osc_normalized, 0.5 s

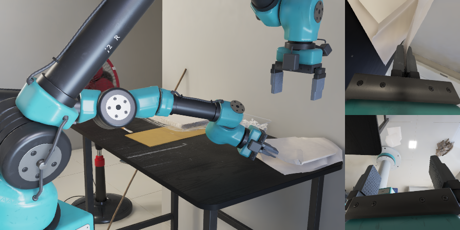R 597 -476 312, 0 0 -100, -9 -100 0, 94. L 858 -309 48, 57 -70 -42, 27 -33 91, 2. Camera -426 -889 532, 77 59 -26, 61 -79 1

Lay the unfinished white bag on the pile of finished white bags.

[0.000, 0.000, 0.000, 0.000, 0.000, 0.000, -1.00, 0.001, 0.000, 0.018, 0.000, 0.000, 0.000, 0.54]
